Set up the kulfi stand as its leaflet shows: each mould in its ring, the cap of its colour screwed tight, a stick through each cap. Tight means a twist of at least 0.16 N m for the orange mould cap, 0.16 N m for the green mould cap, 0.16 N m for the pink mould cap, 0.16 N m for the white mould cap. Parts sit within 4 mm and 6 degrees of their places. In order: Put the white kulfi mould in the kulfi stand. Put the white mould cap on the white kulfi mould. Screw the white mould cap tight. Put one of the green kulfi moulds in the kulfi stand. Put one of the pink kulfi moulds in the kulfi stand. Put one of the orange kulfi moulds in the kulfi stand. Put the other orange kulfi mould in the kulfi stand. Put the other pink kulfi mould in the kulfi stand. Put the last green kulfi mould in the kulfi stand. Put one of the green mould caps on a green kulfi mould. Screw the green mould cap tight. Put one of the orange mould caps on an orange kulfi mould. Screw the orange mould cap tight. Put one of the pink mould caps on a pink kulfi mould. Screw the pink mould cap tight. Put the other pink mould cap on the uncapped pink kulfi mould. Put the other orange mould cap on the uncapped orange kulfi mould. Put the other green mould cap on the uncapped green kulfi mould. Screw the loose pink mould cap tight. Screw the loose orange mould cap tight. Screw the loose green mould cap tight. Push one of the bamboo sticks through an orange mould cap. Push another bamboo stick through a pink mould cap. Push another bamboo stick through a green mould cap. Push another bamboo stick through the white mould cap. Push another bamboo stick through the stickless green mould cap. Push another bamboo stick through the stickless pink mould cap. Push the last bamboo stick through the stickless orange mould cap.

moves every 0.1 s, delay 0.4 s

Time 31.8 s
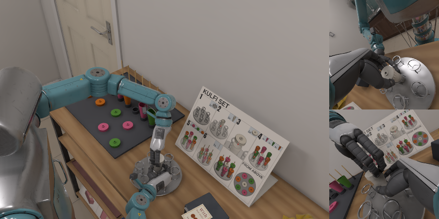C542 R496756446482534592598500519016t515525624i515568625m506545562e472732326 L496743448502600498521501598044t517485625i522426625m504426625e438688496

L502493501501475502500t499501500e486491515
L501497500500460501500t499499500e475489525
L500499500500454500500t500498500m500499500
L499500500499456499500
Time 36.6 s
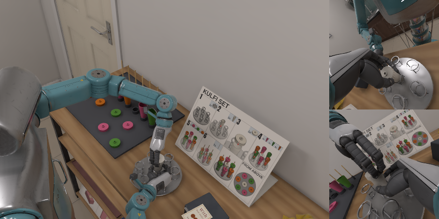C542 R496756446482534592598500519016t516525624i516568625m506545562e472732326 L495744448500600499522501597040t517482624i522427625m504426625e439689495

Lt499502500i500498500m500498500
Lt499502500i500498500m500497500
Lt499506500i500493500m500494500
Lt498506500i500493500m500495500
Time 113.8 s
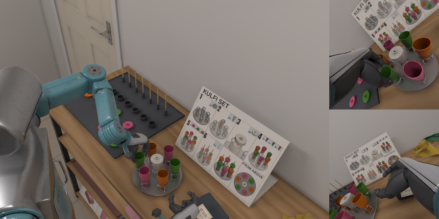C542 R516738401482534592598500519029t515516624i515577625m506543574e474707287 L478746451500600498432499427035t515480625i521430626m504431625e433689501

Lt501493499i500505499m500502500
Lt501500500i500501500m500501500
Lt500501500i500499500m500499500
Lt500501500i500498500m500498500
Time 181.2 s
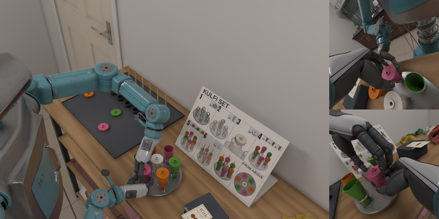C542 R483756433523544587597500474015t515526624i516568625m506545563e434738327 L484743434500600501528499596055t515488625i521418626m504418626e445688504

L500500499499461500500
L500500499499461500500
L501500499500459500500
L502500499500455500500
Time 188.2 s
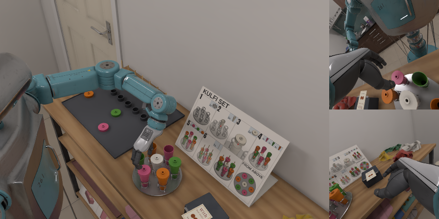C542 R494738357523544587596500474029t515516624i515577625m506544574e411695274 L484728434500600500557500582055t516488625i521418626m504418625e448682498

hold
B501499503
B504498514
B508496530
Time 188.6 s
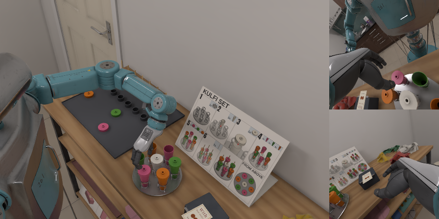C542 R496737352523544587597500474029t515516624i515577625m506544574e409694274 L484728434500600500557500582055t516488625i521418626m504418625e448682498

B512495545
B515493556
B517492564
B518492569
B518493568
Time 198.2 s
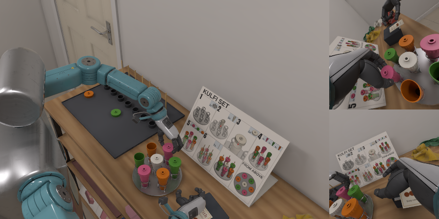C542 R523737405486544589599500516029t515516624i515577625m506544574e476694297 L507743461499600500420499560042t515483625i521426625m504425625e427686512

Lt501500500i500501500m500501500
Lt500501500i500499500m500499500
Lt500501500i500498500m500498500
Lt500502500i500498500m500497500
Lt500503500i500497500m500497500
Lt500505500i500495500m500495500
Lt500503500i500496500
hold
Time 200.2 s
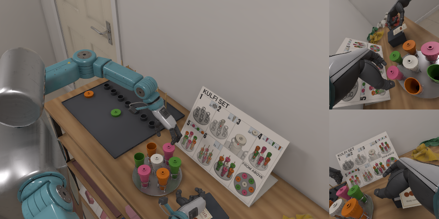C542 R523737405486544589599500516029t515516624i515577625m506544574e476694297 L503732465500600500418500557054t515488625i521419625m504418625e424680515

L464512540500490501500e455503521
L464511540500490500500e454504517
L464511540500490500500e453504514
L464510540500490500500e454502510
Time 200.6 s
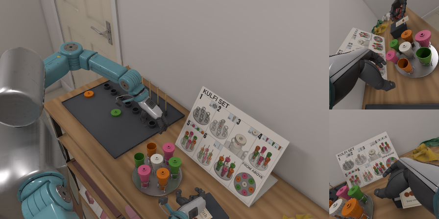C542 R523737405486544589599500516029t515516624i515577625m506544574e476694297 L489734481500600500411500545060t515490625i521416625m504416625e408679527

L464511540500490501500
L465511540500490501500
L464511540500490501500
L464510540500490500500
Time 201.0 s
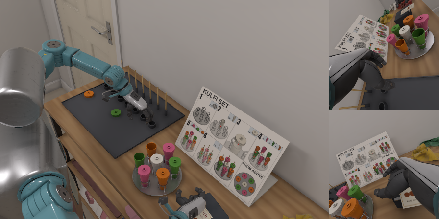C542 R523737405486544589599500516029t515516624i515577625m506544574e476694297 L473739498500600500405500531060t515490625i521416625m504415625e388680534

L464511540500490500500
L465511540500490500500
L465511540500490501500
L464511540500490501500
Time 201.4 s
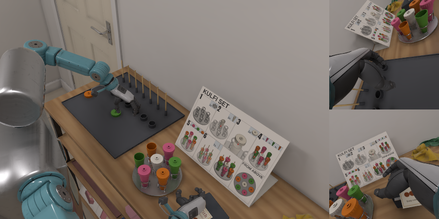C542 R523737405486544589599500516029t515516624i515577625m506544574e476694297 L458743515500600500401500516060t515490625i521416625m504415625e368682536

L464511540500490500500
L464510540500490500500
L464510540500490500500
L464511540501490500500
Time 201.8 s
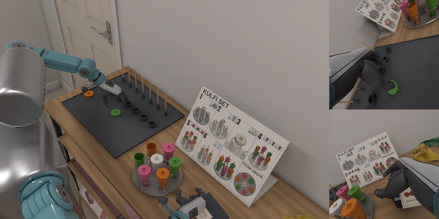C542 R523737405486544589599500516029t515516624i515577625m506544574e476694297 L443748532500600500400500502060t515490625i521416625m504415625e351682533

L464511541501490500500
L464511540500490501500
L465511540500490501500
L467510538500490500500
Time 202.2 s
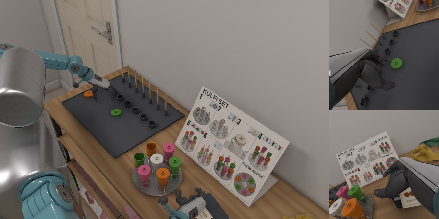C542 R523737405486544589599500516029t515516624i515577625m506544574e476694297 L427752549500600500401500487060t515490625i521416625m504415625e339681529

Re500499500 L470508534500491500500e495503497
L476507526501493500500
L485505518501496500500
L491503510500498500500
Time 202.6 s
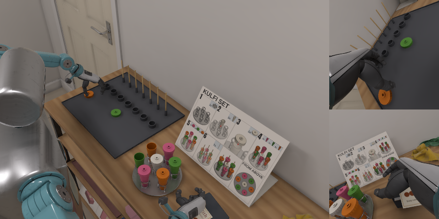C542 R523737405486544589599500516029t515516624i515577625m506544574e476694297 L412757566500600500404500473060t515490625i521416625m504415625e334680526

L497501504500499500500
hold
hold
hold
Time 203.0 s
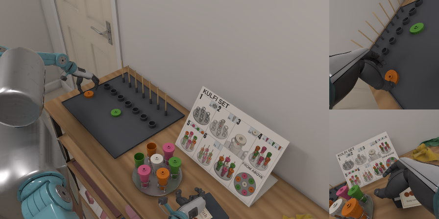C542 R523737405486544589599500516029t515516624i515577625m506544574e476694297 L403760576500600500407500464060t515490625i521416625m504415625e332681526

L500504500
L500509501t500498500i500502500m500502500
L499514501t500497500i500503500m500501500
L500517501t500499500i500502500m500502500
L500514501t500497500i500503500
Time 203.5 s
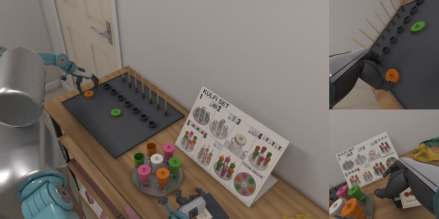C542 R523737405486544589599500516029t515516624i515577625m506544574e476694297 L403760576500600500407500464060t515490625i521416625m504415625e332681526

L500509500t500500499i500499500
L500505500i500499500
Lt500501500
hold
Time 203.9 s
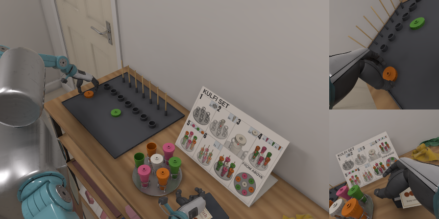C542 R523737405486544589599500516029t515516624i515577625m506544574e476694297 L402765577500600500407500464056t515489625i521418625m504417625e335682527

Lt500497500i500503500m500503500
Lt500495500i500505500m500505500
Lt500495500i500505500m500505500
Lt500495500i500505500m500505500
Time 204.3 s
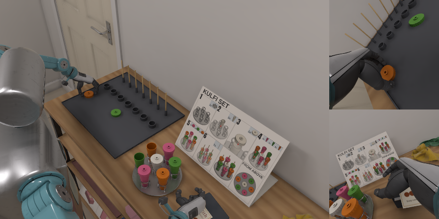C542 R523737405486544589599500516029t515516624i515577625m506544574e476694297 L402768577500600500407500464056t515489624i521418625m504417625e336682528

Lt500496500i500505500m500505500
Lt500501500i500499500m500505500
Lt500501500i500501500m500501500
Lt500494499i500503499
Lt501488498i500507499m500502499
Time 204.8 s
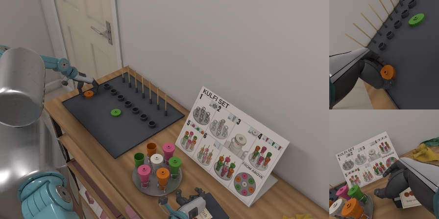C542 R523737405486544589599500516029t515516624i515577625m506544574e476694297 L402768577500600500407500464046t515484624i521423625m504423625e336682528

Lt501485498i500508499m500504499
hold
L501500499t501487498i499509499m500505499
L504498495
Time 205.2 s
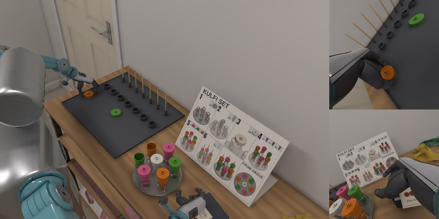C542 R523737405486544589599500516029t515516624i515577625m506544574e476694297 L402768577500600500407500464046t515485624i521424625m504425626e336682528

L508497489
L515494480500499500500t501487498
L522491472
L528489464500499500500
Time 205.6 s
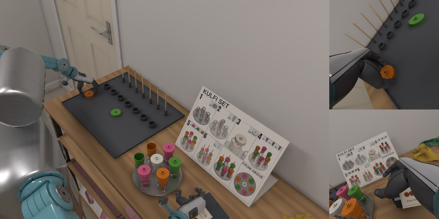C542 R523737405486544589599500516029t515516624i515577625m506544574e476694297 L403768577500600500407500464043t515482624i521424625m504425625e336682528

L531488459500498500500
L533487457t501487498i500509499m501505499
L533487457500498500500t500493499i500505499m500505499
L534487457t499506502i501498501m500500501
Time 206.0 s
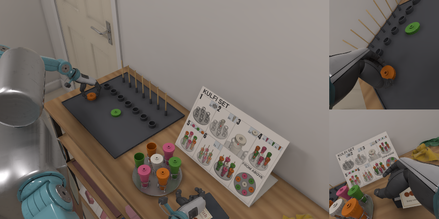C542 R523737405486544589599500516029t515516624i515577625m506544574e476694297 L409765569500600500407500463042t515482624i521425625m504426625e334681527

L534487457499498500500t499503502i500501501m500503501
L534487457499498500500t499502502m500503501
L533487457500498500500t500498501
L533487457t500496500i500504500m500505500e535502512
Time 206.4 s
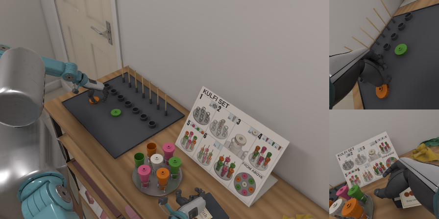C542 R523737405486544589599500516029t515516624i515577625m506544574e476694297 L422760551500600501408500461021t516469622i521435624m504431624e336681528

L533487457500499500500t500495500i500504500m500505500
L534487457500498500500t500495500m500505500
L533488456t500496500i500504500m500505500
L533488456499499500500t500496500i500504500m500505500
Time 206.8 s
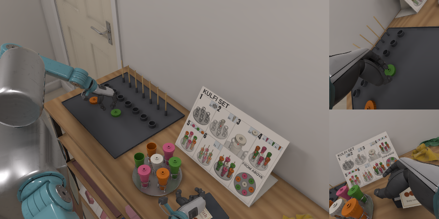C542 R523737405486544589599500516029t515516624i515577625m506544574e476694297 L437754533500600500409500459021t515471624i521435625m504434625e346683532

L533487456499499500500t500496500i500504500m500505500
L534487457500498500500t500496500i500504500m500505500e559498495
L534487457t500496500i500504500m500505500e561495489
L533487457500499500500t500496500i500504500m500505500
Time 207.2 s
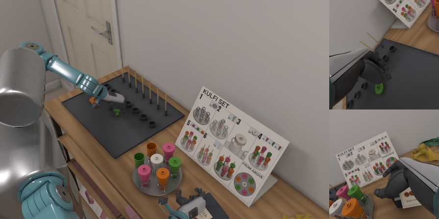C542 R523737405486544589599500516029t515516624i515577625m506544574e476694297 L451749514500600501410500457011t515466624i521439625m504440625e365684536

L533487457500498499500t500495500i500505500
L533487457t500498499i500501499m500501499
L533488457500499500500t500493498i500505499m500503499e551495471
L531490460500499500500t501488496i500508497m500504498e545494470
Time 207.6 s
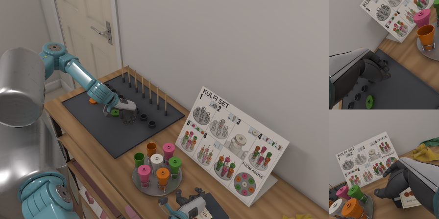C542 R523737405486544589599500516029t515516624i515577625m506544574e476694297 L465743496500600500411500455002t516462624i521444625m504446625e390683534

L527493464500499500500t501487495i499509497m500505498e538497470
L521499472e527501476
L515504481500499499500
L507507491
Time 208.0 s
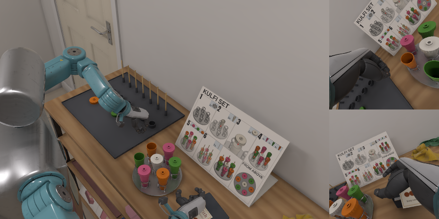C542 R523737405486544589599500516029t515516624i515577625m506544574e476694297 L480738477500600500412500453000t516458624i521447625m504449625e413683524

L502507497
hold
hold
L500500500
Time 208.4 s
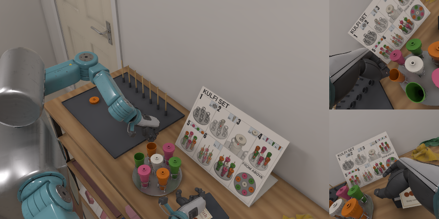C542 R523737405486544589599500516029t515516624i515577625m506544574e476694297 L489737465500600500413500451000t515456623i520448625m504451624e426682513

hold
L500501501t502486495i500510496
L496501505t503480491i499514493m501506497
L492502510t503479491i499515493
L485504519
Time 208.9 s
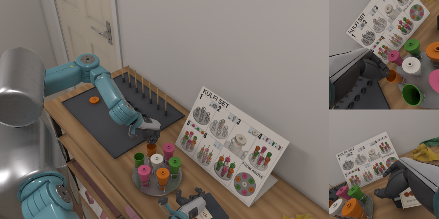C542 R523737405486544589599500516029t515516624i515577625m506544574e476694297 L490739464500600500413500451000t515456623i520448625m504451624e426684512

L478506528t504480491m501505497
L472508536t502492496i503505497m500495500e464500529
L469509540t501517501i503486501m499478502e457499530
L468508542t501531502i501469501m499466503e452500528
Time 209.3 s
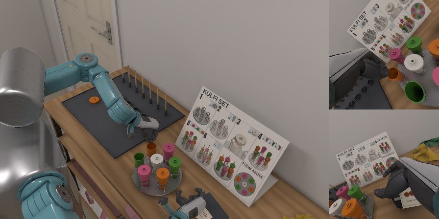C542 R523737405486544589599500516029t515516624i515577625m506544574e476694297 L487739467501600500413501451000t514456623i518447625m504452624e424684514

L467508543500499501500t501531502i501474501m500473501e449501524
L466509543t500524500i501480499m500484499e447500520
L467509543m500493498e445499516
L467509542e443499512
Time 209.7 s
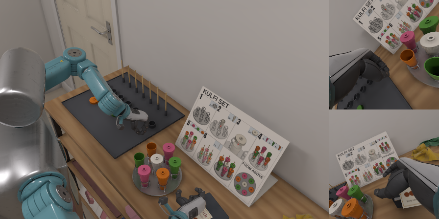C542 R523737405486544589599500516029t515516624i515577625m506544574e476694297 L475743483501600500413501451004t515460623i520442625m504440625e410684526

L467509542500499500500e443498507
L467509542
L467509543
L467510543
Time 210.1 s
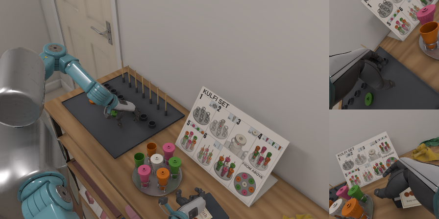C542 R523737405486544589599500516029t515516624i515577625m506544574e476694297 L461747501500600500413500450058t515489624i521416625m504417625e387684535

L467509543
L467509543500499500500
L467508543
L467509542
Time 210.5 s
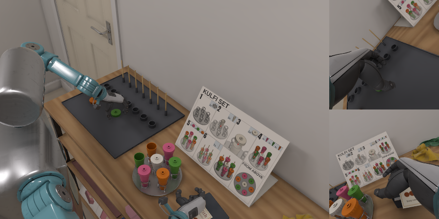C542 R523737405486544589599500516029t515516624i515577625m506544574e476694297 L447750519500600500414500450060t515491624i521416625m504416625e363684536

L467509542
L468509543500499500500
L468508542
L471507538e487499492
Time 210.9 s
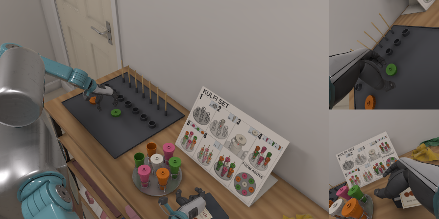C542 R523737405486544589599500516029t515516624i515577625m506544574e476694297 L433754537500600500414500449060t515491624i521416625m504416625e344682531

L475507532e491501494
L482505523e496500497
L489502515e498499498
L494501507e500500499
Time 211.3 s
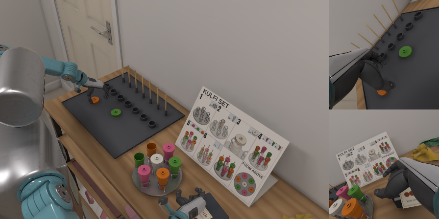C542 R523737405486544589599500516029t515516624i515577625m506544574e476694297 L419758555500600500414500448060t515491624i521416625m504416625e334680527

Le500500500
hold
hold
L500505501
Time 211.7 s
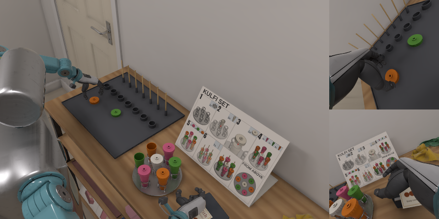C542 R523737405486544589599500516029t515516624i515577625m506544574e476694297 L412760564500600500414500448060t515491624i521416625m504416625e331680525

L501509501t500498500i500502500m500502500
L501514501t500494500i500503500m500501500
L500517501t500498500i500502500m500502500
L499515501
L500510500
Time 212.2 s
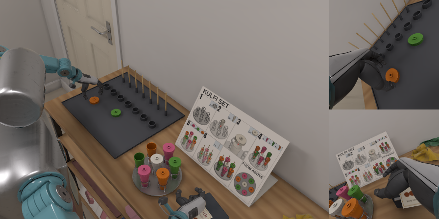C542 R523737405486544589599500516029t515516624i515577625m506544574e476694297 L412760564500600500414500448060t515491624i521416625m504416625e332680525

L500505500
hold
hold
Lt500498500i500503500m500503500
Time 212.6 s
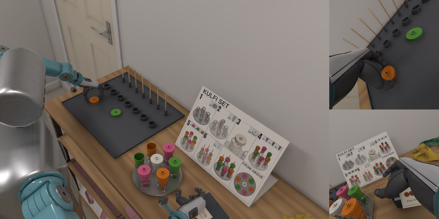C542 R523737405486544589599500516029t515516624i515577625m506544574e476694297 L412767564500600500414500448055t515488624i521418625m504417625e334681527

Lt500495500i500505500m500505500
hold
Lt500496500i500505500m500505500
Lt500496500i500505500m500505500
Lt500496500i500501500
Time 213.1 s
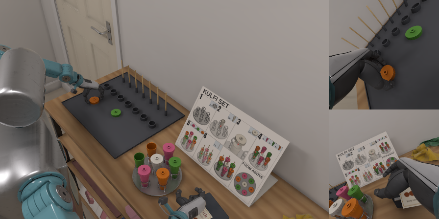C542 R523737405486544589599500516029t515516624i515577625m506544574e476694297 L412768564500600500414500448055t515488624i521418625m504418625e335682527

Lt500501500i500498500m500505500
Lt500496500i500502500m500501500
Lt501491498i500506499m500502499
Lt501485498i499509499m500502499
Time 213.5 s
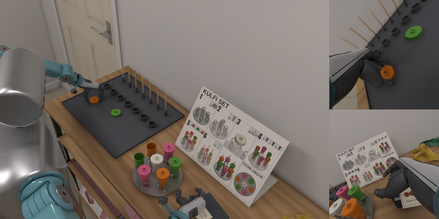C542 R523737405486544589599500516029t515516624i515577625m506544574e476694297 L412768564500600500414500448045t515484624i521424625m504424625e335682527

Lm500503499
L501500499i499509499m501505499
L504498495
L508496490
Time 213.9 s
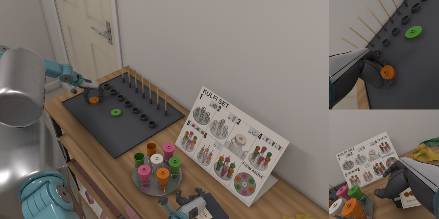C542 R523737405486544589599500516029t515516624i515577625m506544574e476694297 L412768564500600500414500448044t515484624i521424625m504425625e335682527

L514493482t500487498m500505499
L521491473
L528489465
L532487460
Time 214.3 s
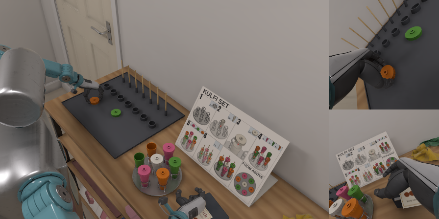C542 R523737405486544589599500516029t515516624i515577625m506544574e476694297 L412768563500600500414500448042t515482624i521425625m504425625e335682527

L532486458
L532486457500501500500
L533486458e528503511
L533486458e534502511
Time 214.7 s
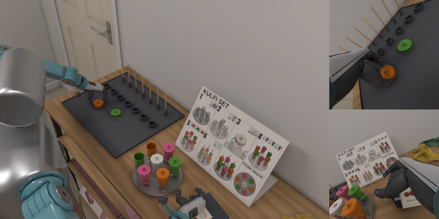C542 R523737405486544589599500516029t515516624i515577625m506544574e476694297 L421764553500600500414500448042t515482624i521425625m504426625e337682528

L533485458e538500511
L532486457499501500500
L532486458
L532486458
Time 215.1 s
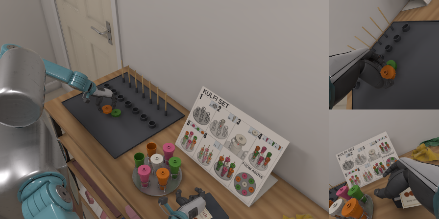C542 R523737405486544589599500516029t515516624i515577625m506544574e476694297 L435758535500600500414500449042t515482624i521425625m504426625e346683532

L532487458
L532487458e556498496
L533486458500501500500
L533485458
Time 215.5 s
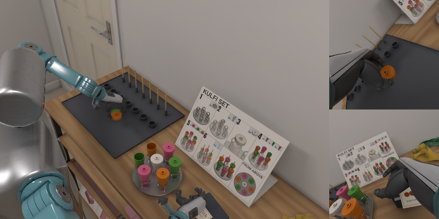C542 R523737405486544589599500516029t515516624i515577625m506544574e476694297 L449752517500600500414500450042t515482624i521425625m504426625e363684536

L532486458
L532486458e553495479
L532486458500501500500e551493475
L532486458e547493472
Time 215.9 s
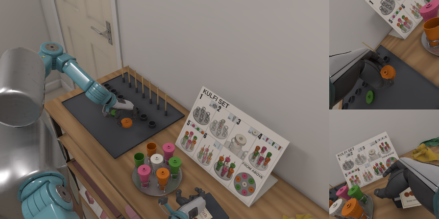C542 R523737405486544589599500516029t515516624i515577625m506544574e476694297 L463746499500600500413500450042t515482624i521425625m504426625e386684535

L530489461e541496471
L527492466e535498471
L520499474e525501478
L514503482
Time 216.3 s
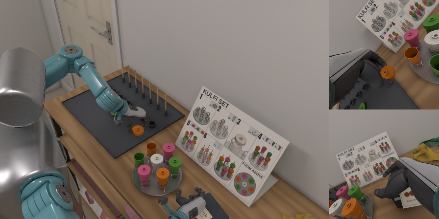C542 R523737405486544589599500516029t515516624i515577625m506544574e476694297 L476740481500600500413500451042t515482624i521425625m504426625e409682526

L507506491
L503506497
hold
L500502500
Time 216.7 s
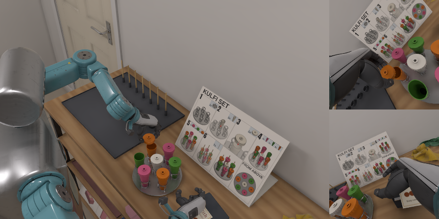C542 R523737405486544589599500516029t515516624i515577625m506544574e476694297 L488737467500600500413500451042t515482624i521425625m504426625e424681515

hold
hold
hold
hold
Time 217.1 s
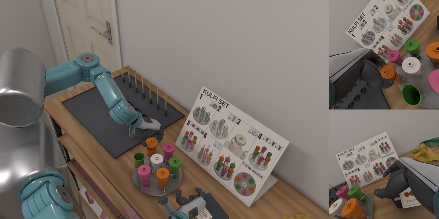C542 R523737405486544589599500516029t515516624i515577625m506544574e476694297 L490739464500600500413500451042t515482624i521425625m504426625e426682512

L499502500
L499504501499500499500
L499506501498500498500
L499507502498500498500
L499507501
